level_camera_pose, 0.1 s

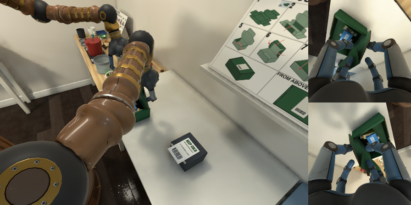R -37 455 536, -1 95 31, -62 -25 74, 60, tips 0 -40 179, 39 0 179, 3 40 179, -40 0 179. L -136 454 725, 26 95 -19, -26 25 93, 60, tips 0 40 178, 39 0 179, 3 -40 179, -40 0 179. Base. Camera 651, 2 70 72, 100 -3 0
R491614384499595531438475574060t500500500i500500500m500500500r500500500 L466613431526595481474525593060t500500500i500500500m500500500r500500500 B500500500

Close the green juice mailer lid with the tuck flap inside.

R489614385501592538457466583060m496500500 L465614430533592479456534583060t500500501m496500500
